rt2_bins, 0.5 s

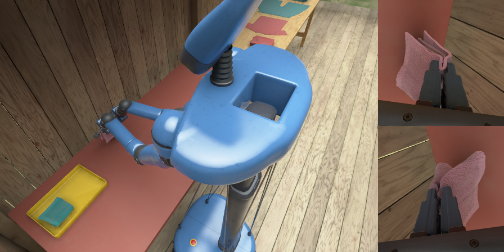R 765 -33 974, 61 5 -79, -79 6 -61, 9. L 770 61 972, 60 -11 -79, 79 -1 61, 9. Base. Camera -245 609 2055, 39 -57 -73, -84 -54 -3

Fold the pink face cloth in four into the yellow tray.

0 128 128 128 128 128 128 241 128 128 128 128 128 128 241 128 142 128
